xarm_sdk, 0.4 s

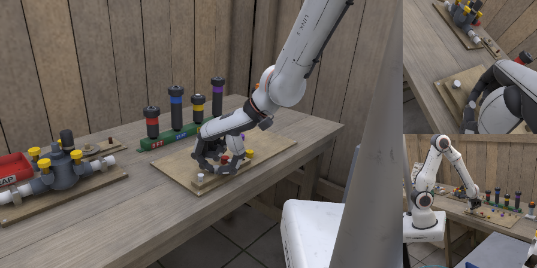R 399 329 801, 1 5 -100, 20 98 5, 0, tips 24 50 154, 26 79 156, 9 62 103, -14 57 92, -30 56 83. Base. Camera -270 280 1218, 90 12 -41, 13 -99 1
arm.set_servo_cartesian([399.4, 328.9, 800.9, 177.2, 0.2, 168.6])
arm.set_gripper_position(0)
arm.move_thumb(24.2, 49.7, 154.3)
arm.move_index(26.0, 79.2, 156.5)
arm.move_middle(8.9, 61.6, 102.9)
arm.move_ring(-14.3, 57.2, 91.6)
arm.move_little(-30.3, 55.7, 82.8)
base.move(0.0, 0.0, 0.0)

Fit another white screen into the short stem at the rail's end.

arm.set_servo_cartesian([407.8, 339.3, 838.4, 177.3, 0.1, 167.8])
arm.set_gripper_position(1)
arm.move_thumb(25.2, 53.5, 153.5)
arm.move_index(26.1, 76.1, 155.6)
arm.move_middle(8.9, 61.7, 96.6)
arm.move_ring(-14.2, 57.5, 85.2)
arm.move_little(-29.2, 56.7, 78.1)
